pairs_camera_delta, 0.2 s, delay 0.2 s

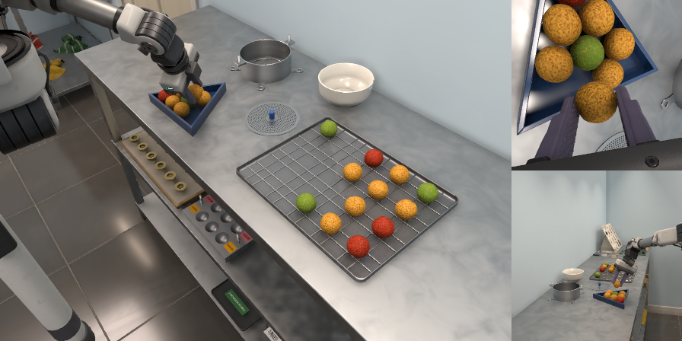R -153 -197 1048, 20 34 92, 28 -92 27, 38. Base. Camera 1495, -6 -72 -69

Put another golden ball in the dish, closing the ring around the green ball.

position x=-1 y=+1 z=+4 rotation rx=+0.2 ry=-0.2 rz=-0.3 grip=-3 | base forward=+0 left=+0 turn_left=+0.0
